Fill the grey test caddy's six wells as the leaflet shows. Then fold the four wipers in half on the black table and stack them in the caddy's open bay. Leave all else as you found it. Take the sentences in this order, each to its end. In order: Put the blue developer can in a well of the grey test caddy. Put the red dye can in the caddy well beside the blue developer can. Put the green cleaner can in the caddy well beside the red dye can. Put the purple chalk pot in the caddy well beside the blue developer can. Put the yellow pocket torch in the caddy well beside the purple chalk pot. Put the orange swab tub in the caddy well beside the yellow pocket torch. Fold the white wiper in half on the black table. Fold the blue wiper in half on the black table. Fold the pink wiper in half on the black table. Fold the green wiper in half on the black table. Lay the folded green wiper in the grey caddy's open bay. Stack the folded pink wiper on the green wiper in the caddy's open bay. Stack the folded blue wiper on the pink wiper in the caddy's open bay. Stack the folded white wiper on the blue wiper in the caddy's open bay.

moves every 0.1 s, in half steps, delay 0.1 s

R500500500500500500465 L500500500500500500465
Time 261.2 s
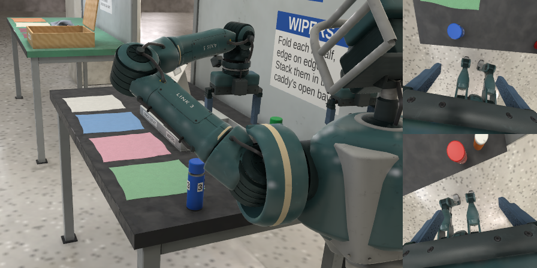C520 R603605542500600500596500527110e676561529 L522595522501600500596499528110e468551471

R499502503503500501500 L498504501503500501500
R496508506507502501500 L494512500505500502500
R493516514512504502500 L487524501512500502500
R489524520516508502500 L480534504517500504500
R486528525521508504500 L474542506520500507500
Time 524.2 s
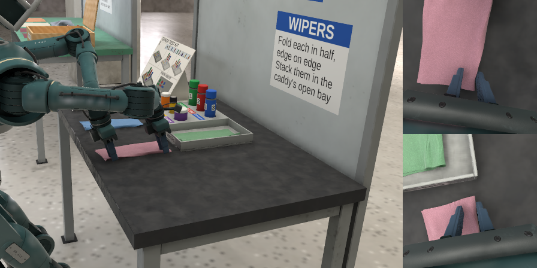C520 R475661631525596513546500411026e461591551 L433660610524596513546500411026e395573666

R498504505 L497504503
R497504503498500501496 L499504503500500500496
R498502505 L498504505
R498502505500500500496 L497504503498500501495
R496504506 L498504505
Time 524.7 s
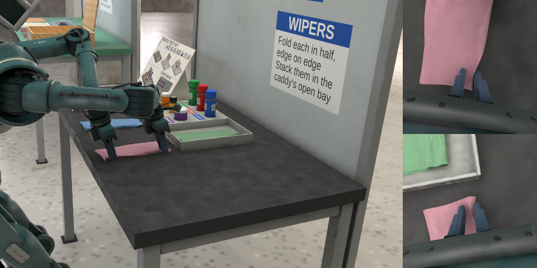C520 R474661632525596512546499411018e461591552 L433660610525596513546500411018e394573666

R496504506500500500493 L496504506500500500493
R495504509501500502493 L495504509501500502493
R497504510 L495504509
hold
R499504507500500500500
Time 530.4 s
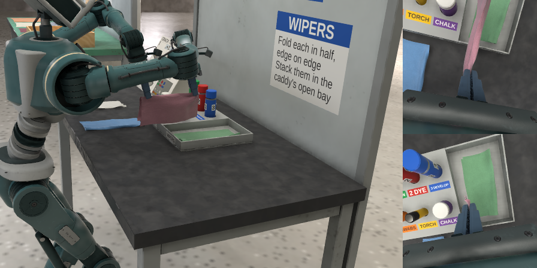C520 R500619674525596511542500409003e488572593 L457619655525596511542500409002e406551713

hold
hold
hold
hold
hold
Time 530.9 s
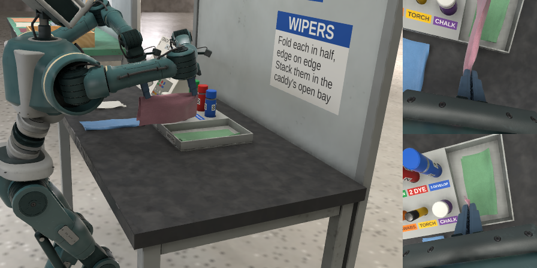C520 R500619674525596511542500409003e488572593 L457618655525596511542500409002e406551712

hold
hold
hold
hold
hold
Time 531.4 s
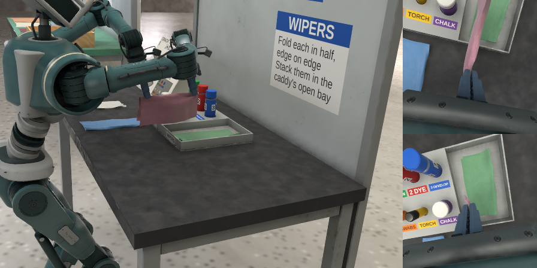C520 R500619674525596511542500409003e488572593 L457619655525596511542500409002e406551713

hold
R506500504 L506500504
R512500508 L512500508
R521502515 L521502515
R530502520 L530502520
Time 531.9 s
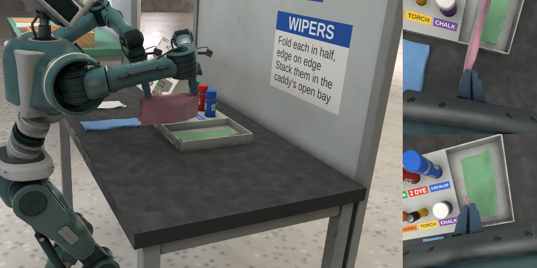C520 R502619675525596511542500409003e488572595 L459619656525596511542500409002e407552713

R535502522 L535502522
R538500524 L538500524
R538500525 L538500525
R538502525 L538502525
R538502525 L538502525
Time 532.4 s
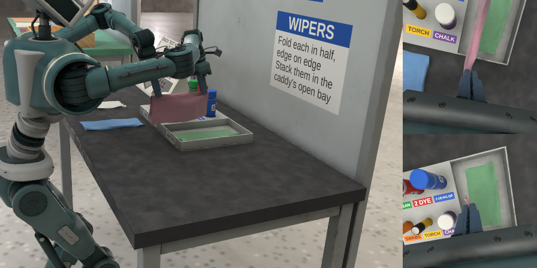C520 R511620681525596511542500409003e485574602 L469619662525596511542500409002e408556714

R538502525 L538500524
R538502525502500499500 L538500524
R538502525 L538502524
R536504524 L538506524
R536508524 L535508522
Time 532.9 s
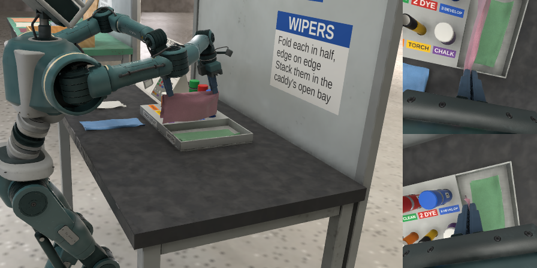C520 R522620688525596511542500409003e480575614 L479619669525596511542500409002e410559713

R534514519 L532514520
R528518515 L528520515
R522516511 L521518509
R514512507 L513512506
R505508502
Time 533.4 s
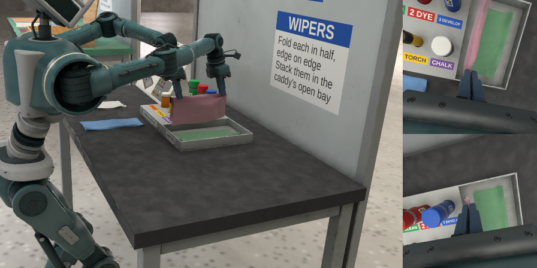C520 R529624692525596511542500409003e470579626 L487624673525596511542500409002e413563712

R502502499
L500500500
hold
hold
hold
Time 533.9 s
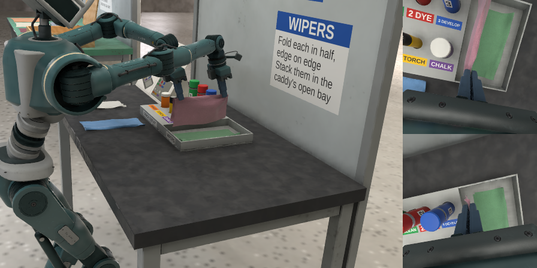C520 R530625692525596511542500409003e470579626 L487624673525596512542500409002e413563712

hold
hold
hold
R500506500 L502504499
R500510500 L502510499
R502518499 L501518497
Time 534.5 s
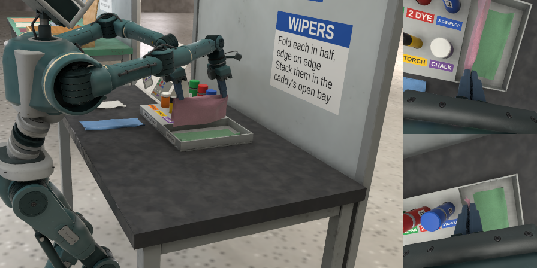C520 R530626692525596511542500409003e471579626 L487625673525596511542500409002e413564712

R501524497 L501524497
R502530495 L500528496
R506530493 L501530493e507508495
R505528491 L504528490e509506490
R506526487 L507526486
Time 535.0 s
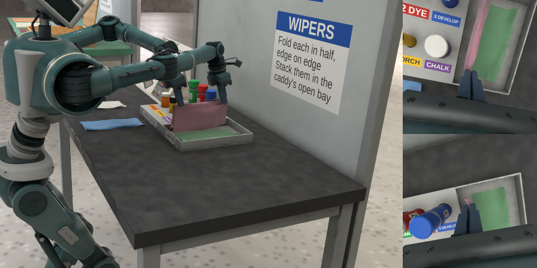C520 R530632691525596511542500409003e475583622 L488631672525596512542500409002e415566711

R508526482 L508526484
R510524481 L510524481
R510522481 L509524479
R510522481 L510524481
R509524479 L510522481
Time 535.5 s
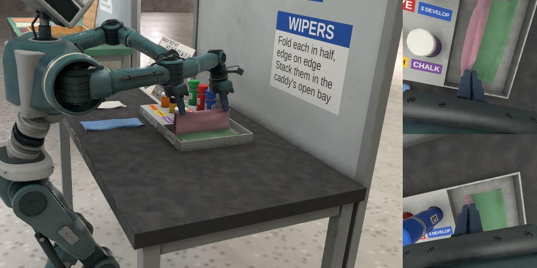C520 R532639686525596512542500409003e480586615 L490638667525596512542500409002e419570706

R511524478 L509522479
R511522480 L509522479
R510520481 L510522481
R509522479 L509522479
R509524479 L509522479
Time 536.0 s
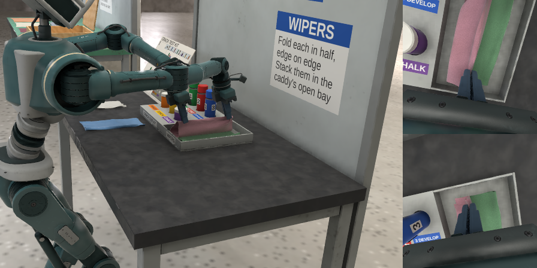C520 R535645681525596512542500409003e484588609 L492644662525596511542500409002e422574701

R510524481 L509524479
R508524484 L508526484
R510524481 L508524482
R510522481 L510522481
R510520481 L509520479
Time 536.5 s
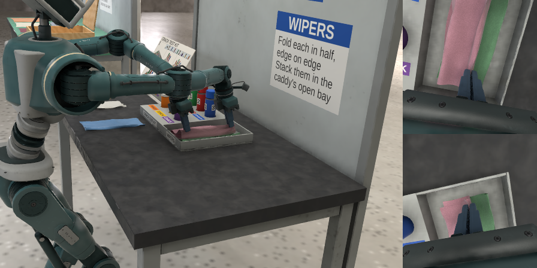C520 R537652675525596511542500409003e486591604 L495651656525596512542500409002e425578696

R510516481 L510516481
R507510484 L507510484
R506506489 L504506490
L502504495
R502502499
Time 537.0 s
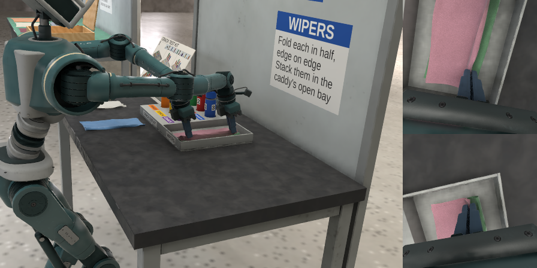C520 R539655671525596512542500409003e487593601 L496654652525596511542500409002e427580692

R500500500
hold
R500500500500502500540 L500500500500500500540
R500500500500500500540 L500500500500500500540
R500500500500500500540 L500500500500500500540
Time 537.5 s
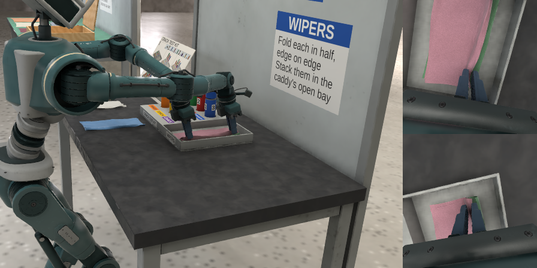C520 R539655671525596511542500409018e487593601 L497654652525596511542500409016e427581692

R500500500500500500532 L500500500500500500534
hold
hold
hold
hold
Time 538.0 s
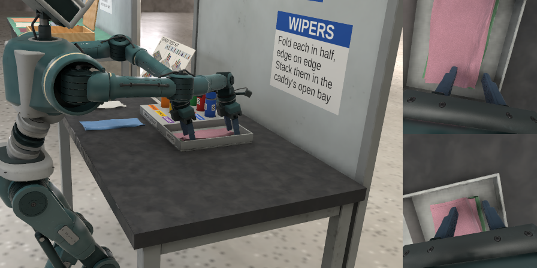C520 R539655671525596511542500409050e487593601 L497654652525596511542500409050e427581692

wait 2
R500492500 L500490500
R500480500 L500480500
R500464500 L498466501
R497454499 L497456499
R492452497 L492452497
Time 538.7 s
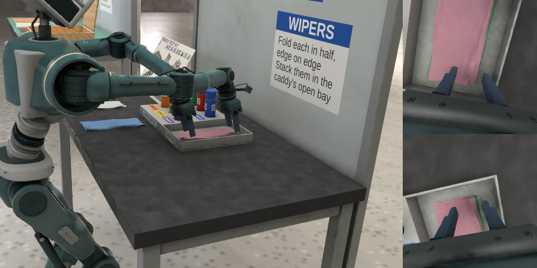C520 R539648671525596512542500409050e487589600 L496647652525596511542500409050e426577693

R484458493 L484456493
R474466489 L474464489
R462474485 L462476487
R453482480 L452484483
R446488479 L446488479
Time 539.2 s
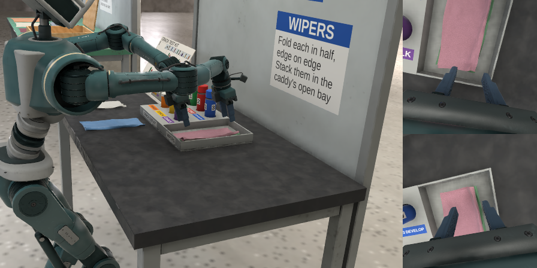C520 R531640668525596512542500409050e490584592 L488639649525596511542500409050e424570696

R446490479 L446490479
R446492479 L446492479
R446492479 L447490481
R446490479 L444490479
R449490482 L447490481
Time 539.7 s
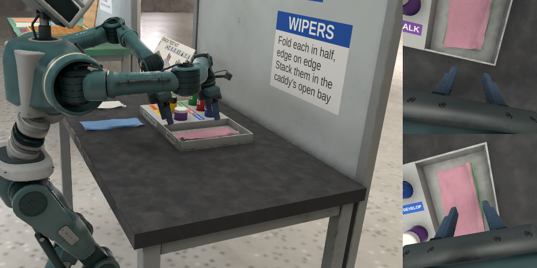C520 R516637662525596512542500409050e492582582 L473636644525596512542500409050e421564699

R454492482 L454492482e493478499
R464496486 L467496488
R477496492 L477498492
R490498496 L490498496500500500500
hold
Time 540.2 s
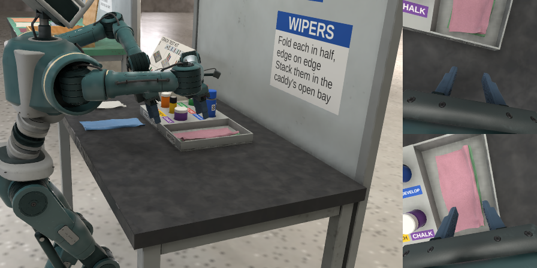C520 R508635659525596512542500409050e492581578 L465635641525596511542500409050e420561699

L500500500
hold
hold
B498502500
B496506500
B494511500
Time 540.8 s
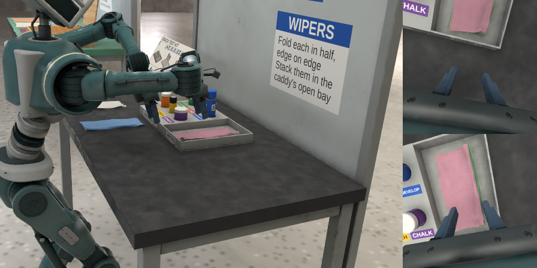C520 R507636660525596512542501409050e491581578 L464635641525596512542500409050e418561700

B493516500
R499500503 B490521500
B488524500
B486527500
B485530500
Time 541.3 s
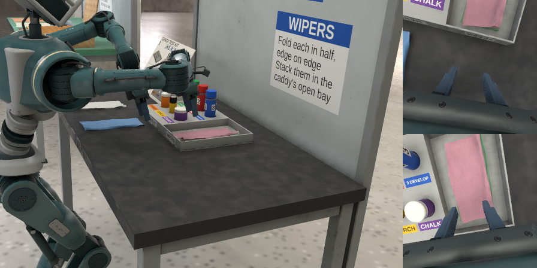C520 R497635666525596512542500409050e483581584 L454635647525596512542500409050e410561705

B484533500
B483536500
B482537500
B482537500
B482537500
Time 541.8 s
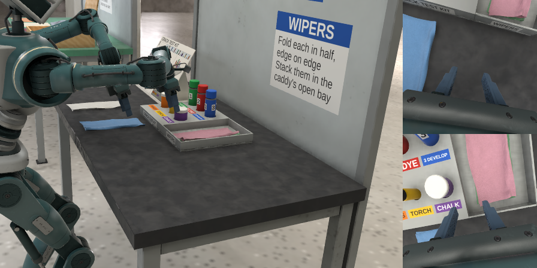C520 R477635678525596512542500409050e462581596 L434635659525596512542500409050e389561718

B482537499
B482536499
B482535500
B484533500
B485530500
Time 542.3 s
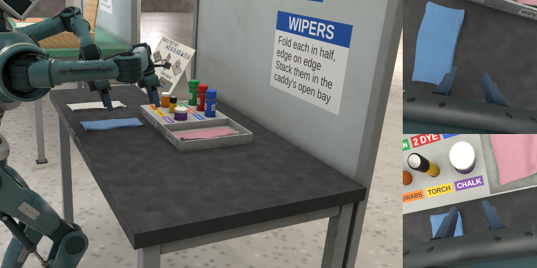C520 R459635689525596512542500409050e443581607 L416635670525596512542500409050e371561729

B487527500
B488524500
B490520500
B492516500
B495511500
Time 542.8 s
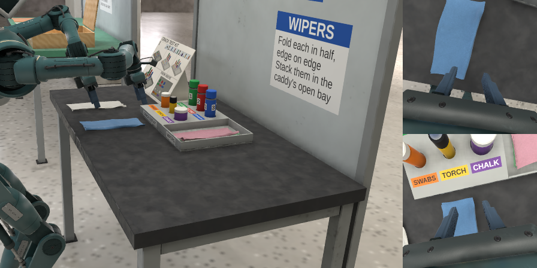C520 R447635696525596512542500409050e432581614 L404635677525596511542500409050e359561736

B497506500
hold
hold
hold
hold
